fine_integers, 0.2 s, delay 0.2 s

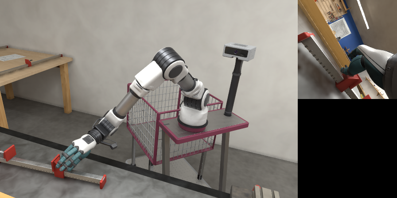R 468 -812 62, 16 -74 -65, 67 -40 62, 55, tips 24 36 125, 21 106 124, 4 106 125, -12 50 118. Camera 1209 -861 667, -82 41 -41, 42 90 6
46763,-81230,6242,20998,9076,-2077,5536,2416,3564,12488,2110,10567,12423,398,10634,12532,-1200,5012,11805

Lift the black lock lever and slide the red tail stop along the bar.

46770,-81268,6191,21163,8979,-1732,3883,2479,4620,12043,2112,10562,12425,393,10631,12533,-1163,5050,11834
